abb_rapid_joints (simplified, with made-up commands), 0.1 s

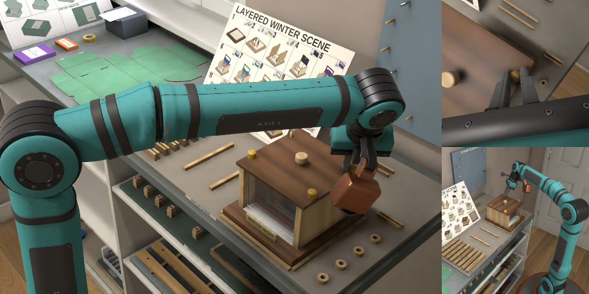R joints 10 -2 96 21 79 106, 670 -24 172, 18 33 -93, 88 -47 0, 17. Base. Camera 61 -754 875, 33 74 -58, 91 -40 -1
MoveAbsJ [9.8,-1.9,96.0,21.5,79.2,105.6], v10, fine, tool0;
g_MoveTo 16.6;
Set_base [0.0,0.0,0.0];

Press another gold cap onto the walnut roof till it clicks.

g_MoveTo 27.6;
Set_base [0.1,0.0,0.0];
